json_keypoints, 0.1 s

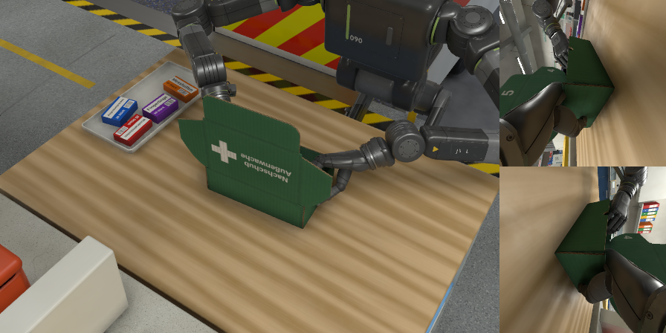R 590 -114 22, 66 7 -74, -6 100 4, 3, tips 9 37 122, 19 54 124, 5 56 123, -13 57 122, -29 57 110. L 569 113 31, 69 -8 -71, -9 97 -20, 5, tips 10 -38 121, 21 -57 123, 4 -60 123, -13 -62 122, -28 -64 109. Base. Camera 1329 466 953, -58 -40 -71, -56 83 0
{"right": {"points": [510.8, -123.1, 111.5, 591.2, -125.8, 21.7, 589.7, -102.5, 22.7], "thumb": [9.5, 36.6, 122.1], "index": [18.9, 54.2, 123.8], "middle": [5.1, 55.6, 123.4], "ring": [-12.9, 56.9, 121.9], "little": [-29.1, 57.3, 110.1]}, "left": {"points": [485.4, 123.3, 117.1, 567.6, 125.5, 28.8, 569.9, 101.0, 33.9], "thumb": [9.6, -38.3, 120.7], "index": [21.2, -57.1, 123.4], "middle": [4.2, -59.8, 122.9], "ring": [-12.6, -61.6, 121.5], "little": [-28.4, -63.8, 109.4]}, "base": [0.0, 0.0, 0.000]}

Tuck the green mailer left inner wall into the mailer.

{"right": {"points": [509.3, -123.1, 104.2, 589.9, -123.8, 14.7, 588.4, -103.3, 15.6], "thumb": [14.6, 70.6, 104.1], "index": [19.9, 35.1, 113.9], "middle": [4.5, 48.5, 120.1], "ring": [-13.0, 55.0, 120.5], "little": [-29.1, 55.6, 109.4]}, "left": {"points": [488.8, 121.8, 96.0, 569.3, 121.5, 6.5, 571.2, 101.8, 10.5], "thumb": [17.1, -53.8, 115.7], "index": [20.1, -50.5, 120.8], "middle": [4.2, -58.8, 123.0], "ring": [-12.5, -57.8, 120.3], "little": [-27.3, -61.0, 108.6]}, "base": [-0.1, 0.0, 0.000]}
